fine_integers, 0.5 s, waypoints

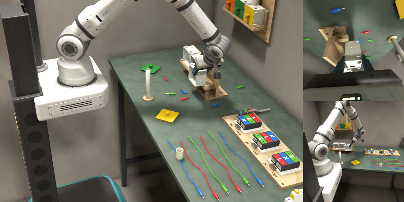R 561 -130 136, 1 61 -79, -100 3 0, 48. Base. Camera -233 -1553 1015, 31 78 -54, 93 -37 0
56087,-12996,13605,-18115,18644,6267,4793,0,0,0

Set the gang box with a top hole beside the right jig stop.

58239,-13077,13558,-18101,18632,6246,4309,-7,0,0
